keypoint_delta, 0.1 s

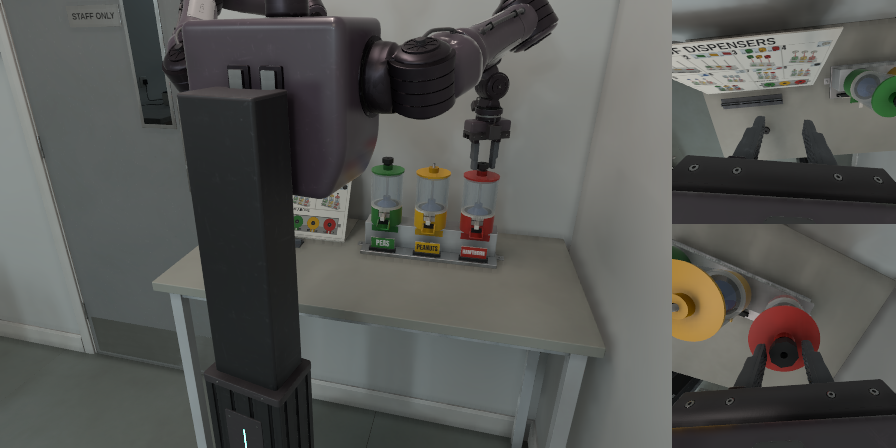R 393 354 1219, 0 100 0, 98 0 20, 42. L -81 231 1387, 0 100 -1, 90 0 -44, 45. Base. Camera 1491, -1 39 92, 100 2 0

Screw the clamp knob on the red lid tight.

R501500500511500473486500527 L500500500 B500500500
